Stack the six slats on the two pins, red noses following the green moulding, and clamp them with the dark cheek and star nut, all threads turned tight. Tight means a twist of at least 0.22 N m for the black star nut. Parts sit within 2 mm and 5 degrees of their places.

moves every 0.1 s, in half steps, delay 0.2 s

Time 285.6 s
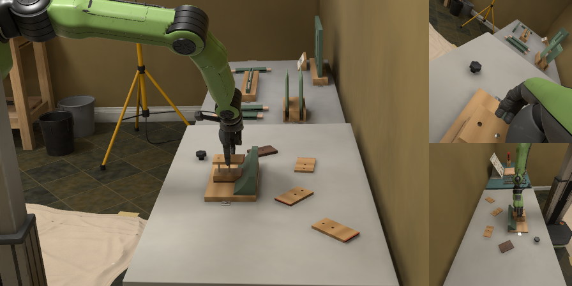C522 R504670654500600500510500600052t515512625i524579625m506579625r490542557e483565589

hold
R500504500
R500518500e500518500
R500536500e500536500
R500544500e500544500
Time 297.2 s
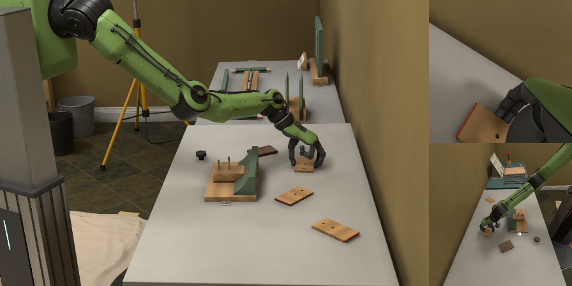C522 R562687676500600500597500477052t515512625i524579625m506579625r490540559e479620639

R498444499e500454496
R500448500i500496500r500501499e500454500
R500454500e500454500
R500454500e500454500
R500454500e500454500
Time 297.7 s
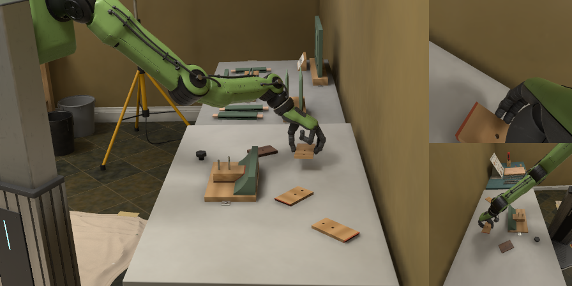C522 R562674676500600500597499476052t515512625i524579625m506579625r490542557e479608639

R500454500e500454500
R499454502e500456500
R499458502e499456502
R500472500e500460504
R498488499e498476504
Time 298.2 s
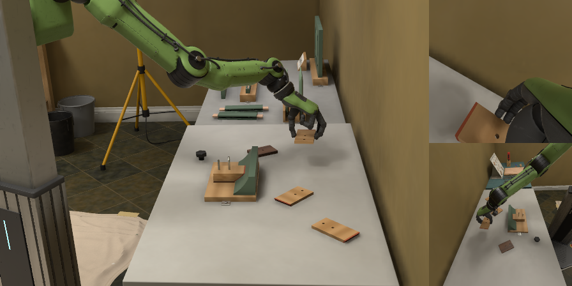C522 R562662676500600500597500476052t515512625i524579625m506579625r490542557e479596639

hold
hold
R502498501
hold
B500500501
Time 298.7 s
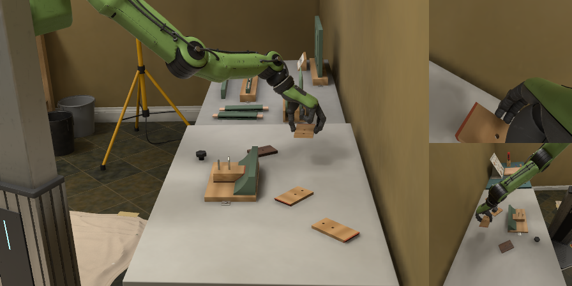C522 R562660676500600500597500477052t515512625i524579625m506579625r490542557e479593639

B500500510
B500500526
R498498504 B500500544
R497498505500498500500 B500500558
R497498505 B500500566
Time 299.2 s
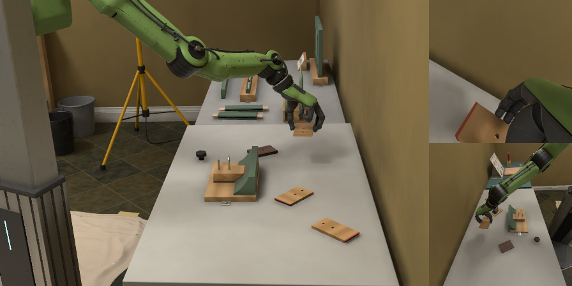C522 R561660684500600500598500481052t515512625i524579625m506579625r490542557e479593646

B500500568
B500500563
B500500552
B500500537
R501500498 B500500520
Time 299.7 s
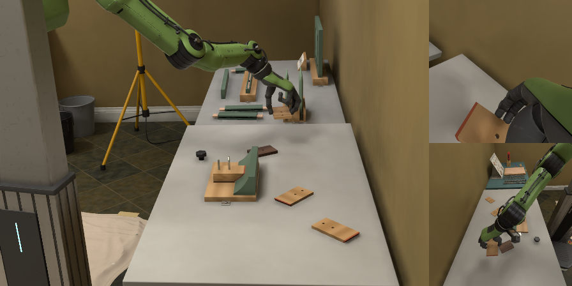C522 R546660726500600500600500505052t515512625i524579625m506579625r490542557e475593669

B496500505
R502500496 B485500495
B470500491
B456501487
B446501485
